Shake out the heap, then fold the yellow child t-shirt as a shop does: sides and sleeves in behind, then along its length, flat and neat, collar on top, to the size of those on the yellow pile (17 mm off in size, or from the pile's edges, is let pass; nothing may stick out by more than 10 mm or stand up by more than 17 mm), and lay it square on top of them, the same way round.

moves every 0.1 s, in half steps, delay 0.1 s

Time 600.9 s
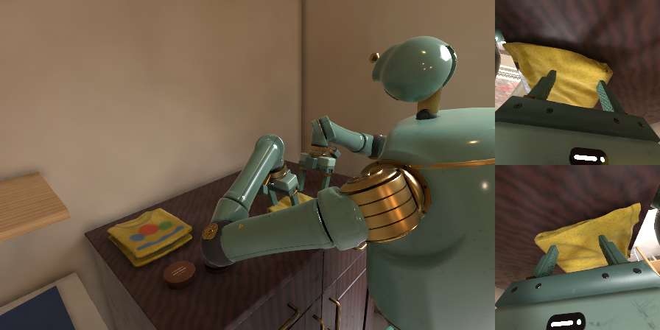C521 R546613466479595479569500428077e617589508 L522612443522595521431500572077e481593374

hold
R500502500 L500502500
R500512500 L498512500
R498522502 L496522500
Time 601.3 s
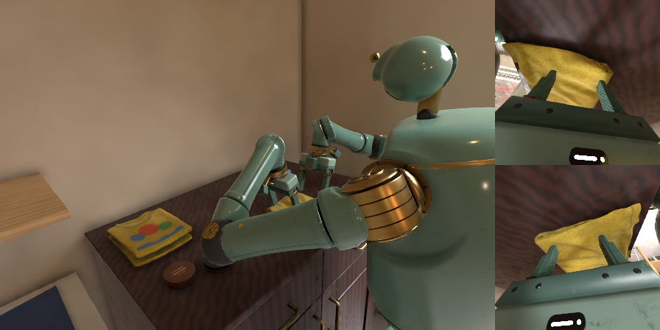C521 R546613466478595480569501428077e617589508 L522613443521596520431500572077e481592374

R498530504 L494530502
R496530506 L494530502
R498530506e504528488 L496530502
R498526504e504526488 L496528502
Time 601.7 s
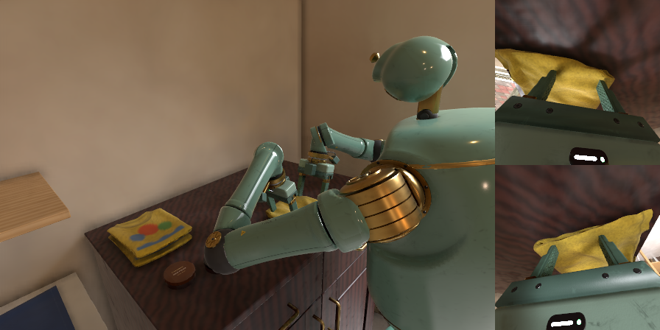C521 R545619467478595480569500428077e618593506 L521619444521596520431500572077e482597373

R498518502 L496518502
L498506500
hold
hold
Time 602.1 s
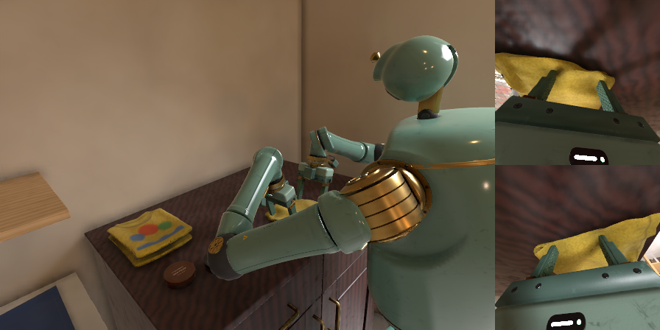C521 R545622468478595480569501428077e619596505 L521622444521596521431500572077e484600372

R508502494500502498500 L506502494
R516500486500504498500 L510502488500502500500
R518500482500504500500 L514502486500504500500
R518500480500504500500 L516502484498504500500
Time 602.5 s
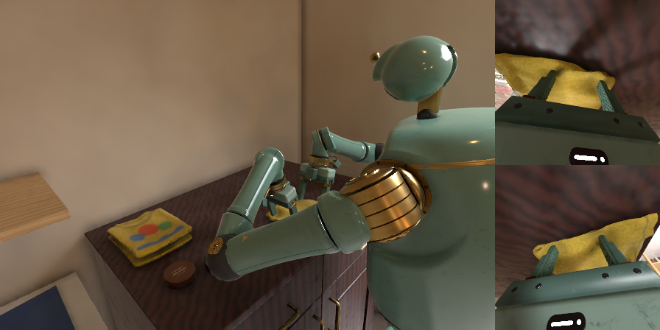C521 R547622466478596480568500427077e620596505 L522622443521595521431499573077e483600371

R518500480500504500500 L516502484498504500500
R518500482500504500500 L514502486498504500500e504506496
R520500482 L516502486498506498500
R520500482500504500500 L516500484
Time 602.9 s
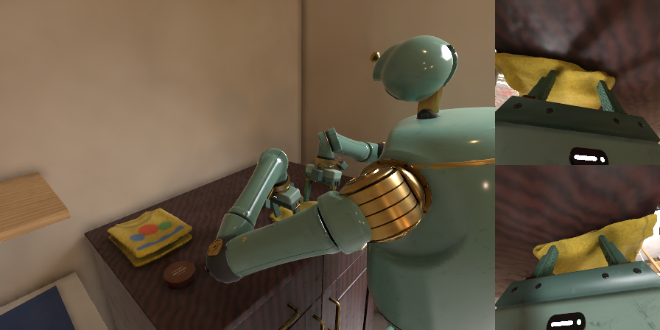C521 R550622462477596481566501425077e622596505 L524622440521596520433499575077e483600370

R518500482 L516502484500504500500
R518500482500504500500 L516502486500504500500
R518500480500504500500 L516502486498504500500
R518500482 L514500486498504498500
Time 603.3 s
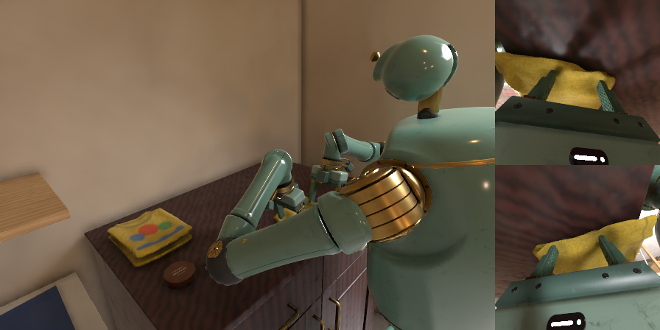C521 R554622459477596482564501423077e623596506 L527622438522596519436499577077e483600369

R510500490500502498500e500506498 L510502490
R504500496e498506498 L504502494
hold
hold
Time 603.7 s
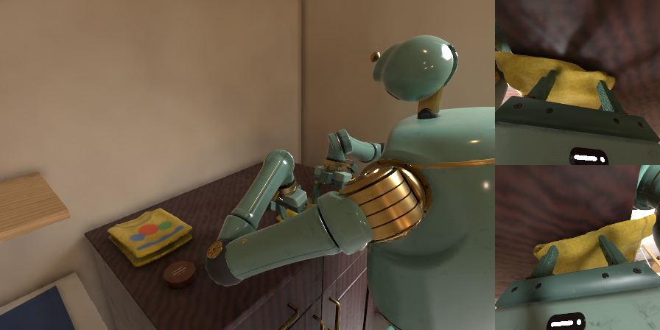C521 R556622457477596482563501422077e623596506 L528622436523596519437500578077e483600369

R502484500500500500485 L502484498500500500490
R502466500 L500468496500500500490
R502456502 L498458496498500500490
R500456502 L498456498500500502500
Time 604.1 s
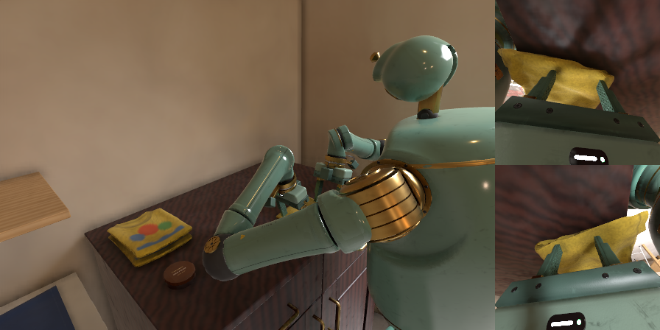C521 R556618457477596482563501422062e623593507 L528618436523596519437500578077e482598369

R496454512510498502500 L494454498504494510485e486460514
R493450522520494506500 L490450498506486518500
R491448528524494507500 L486448498509482524500
R491452526524494505500 L488452498509484524500
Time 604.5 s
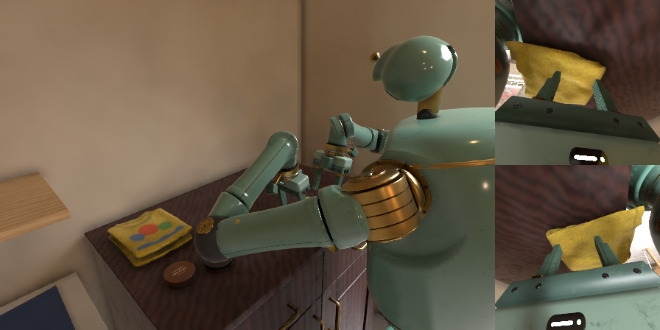C521 R555608460475596490564509424062e619583510 L526608436513596523432492573061e478588372

R494470518516496504500 L492468498506490514500
R498488506
hold
hold
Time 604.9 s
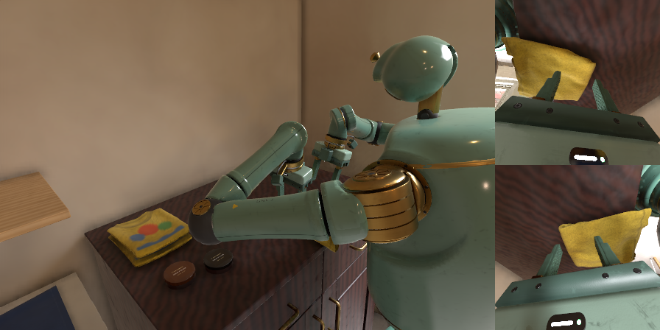C521 R554603463473596499566518427062e617576511 L525602435503596527429483568061e476579374

B497500500
B488500500
B475500500
B462500500
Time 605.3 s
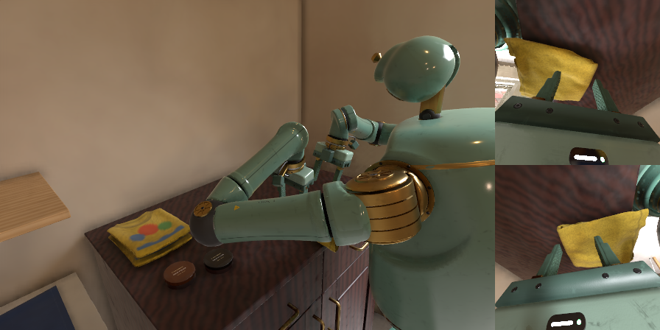C521 R556603461473596498566517427062e619576510 L527603434503596527429484568061e477579372

B452501499
B443501499
B437501500
B435501500
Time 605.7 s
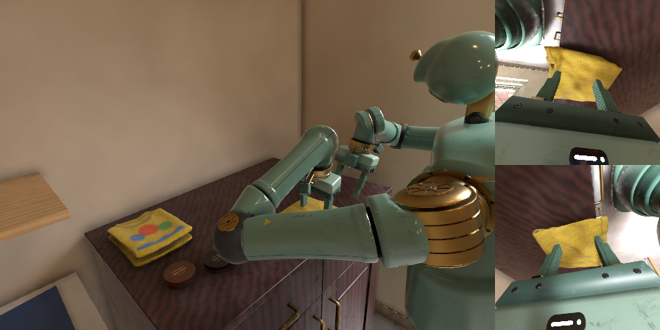C521 R571603446473596498566517427062e632576496 L542603418503596527429483569061e491579359

B435501499
B439501499
B446501500
B455501500
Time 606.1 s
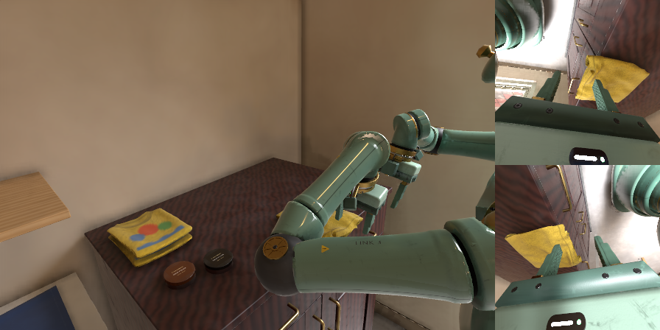C521 R589603426473596499565518426062e650576477 L560602399503596527429483569061e509579340

B466501500
R498500502 B480500500
hold
hold
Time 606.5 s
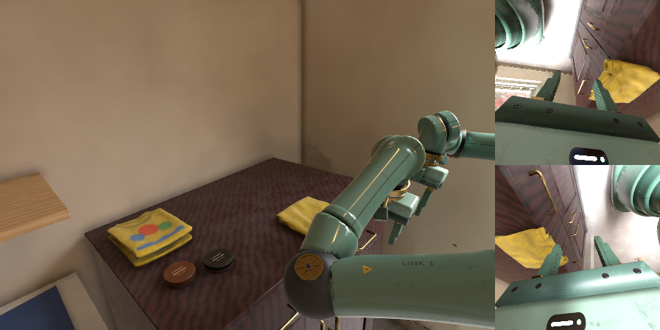C521 R597602417472596499565518426062e660576466 L568602390503596527429483569061e519579329

hold
hold
hold
hold
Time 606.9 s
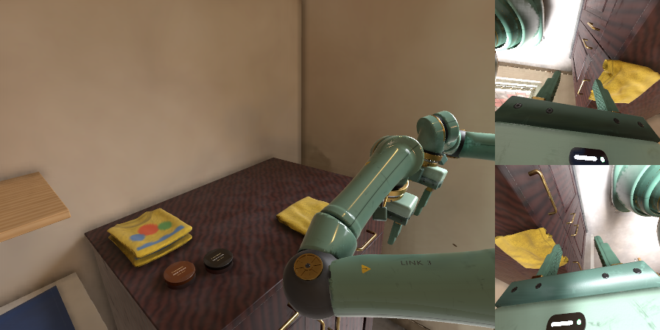C521 R597603418473596499565518426062e661576466 L568602390503596527429483569061e519579329

hold
hold
hold
R492504504510498506515 L496504506506502512516
R484510510522494511500 L492510516513504522500
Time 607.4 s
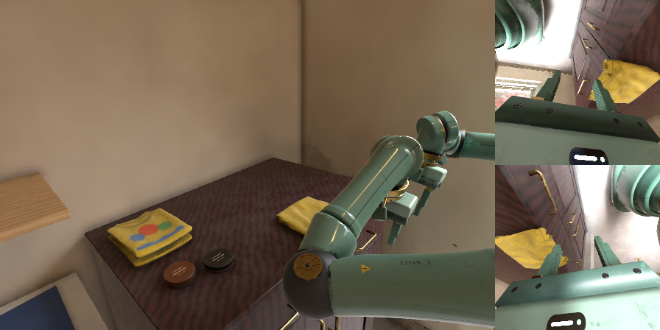C521 R597603418473596499565517426062e661576466 L568603390503596527429483569061e519579329

R482512510528494513500 L490512520517506526500
R482510510528494513500 L490512518517506528500
R482510510526494515500 L488510518515506528500
R482510510526492515500 L490510518515506528500e510522512
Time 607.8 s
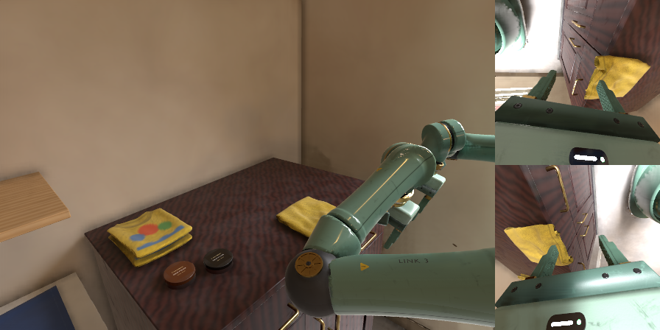C521 R593605420464592514566536434077e658577465 L566605394488592537436465568077e520581331

R482512510528492513500 L490510518515506528500
R482510510528494513500e486526488 L490510518517506528500
R480510510528494515500 L490510518517506528500
R480512510526494515500 L492512518517506526500
